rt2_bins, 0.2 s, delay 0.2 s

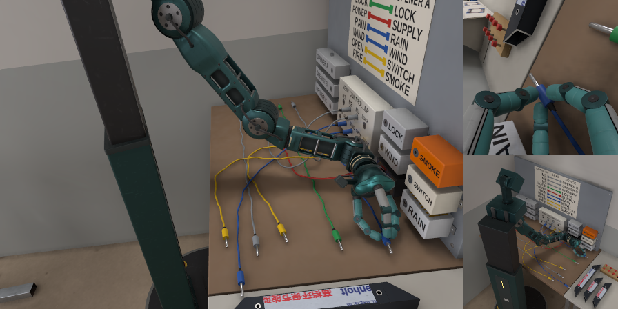R 382 -449 32, -21 -79 -57, 21 53 -82, 13, tips 0 -12 150, 14 8 151, -13 8 152. Base. Camera -55 -872 605, 21 83 -52, 94 -31 -11

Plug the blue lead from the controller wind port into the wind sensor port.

0 128 126 158 114 105 128 255 128 128 128 128 128 128 128 128 128 128 128 128
